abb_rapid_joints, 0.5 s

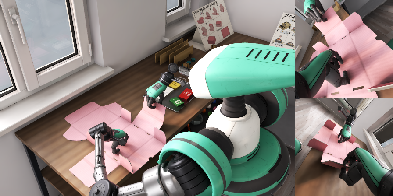R joints 45 47 -32 92 91 -75 -54, 520 -196 93, 3 10 -99, 24 97 10, 0, tips 17 33 107, 20 48 106, 7 47 62, -10 42 56, -22 42 51. L joints 55 30 -58 82 79 -63 -47, 520 44 -2, 0 -1 -100, -15 99 -1, 15, tips 17 -26 106, 17 -67 107, 6 -44 74, -10 -40 66, -21 -39 60. Torso joints 222. Base. Camera -191 661 998, 53 -60 -60, -75 -66 -1
T_ROB_R: MoveAbsJ [45.0,47.3,-32.3,92.1,90.5,-75.0,-53.9], vmax, fine, tool0;
T_ROB_R: g_MoveTo 0.0;
T_ROB_R: Set_thumb [17.1,33.4,107.3];
T_ROB_R: Set_index [19.8,47.7,106.4];
T_ROB_R: Set_middle [6.7,46.7,62.2];
T_ROB_R: Set_ring [-10.4,41.9,56.1];
T_ROB_R: Set_little [-21.9,41.7,50.7];
T_ROB_L: MoveAbsJ [55.0,30.3,-57.6,81.8,79.5,-63.0,-47.5], vmax, fine, tool0;
T_ROB_L: g_MoveTo 14.6;
T_ROB_L: Set_thumb [16.8,-25.7,106.2];
T_ROB_L: Set_index [17.3,-67.1,107.2];
T_ROB_L: Set_middle [6.3,-43.5,74.3];
T_ROB_L: Set_ring [-9.9,-40.3,66.0];
T_ROB_L: Set_little [-21.3,-39.2,59.6];
Set_torso [221.7];
Set_base [0.0,0.0,0.0];

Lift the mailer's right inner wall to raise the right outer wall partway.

T_ROB_R: MoveAbsJ [59.1,35.5,-43.9,93.1,76.3,-83.7,-34.8], vmax, fine, tool0;
T_ROB_R: Set_thumb [20.0,48.4,96.0];
T_ROB_R: Set_index [23.7,32.9,93.8];
T_ROB_R: Set_middle [6.5,44.8,62.8];
T_ROB_R: Set_ring [-10.6,42.1,56.0];
T_ROB_R: Set_little [-21.5,41.7,50.5];
T_ROB_L: MoveAbsJ [54.7,29.8,-57.9,80.4,79.5,-62.8,-48.4], vmax, fine, tool0;
T_ROB_L: g_MoveTo 7.4;
T_ROB_L: Set_thumb [17.7,-30.0,105.2];
T_ROB_L: Set_index [18.3,-62.4,106.2];
T_ROB_L: Set_middle [6.3,-43.5,71.3];
T_ROB_L: Set_ring [-9.9,-40.3,63.0];
T_ROB_L: Set_little [-20.8,-39.2,56.5];
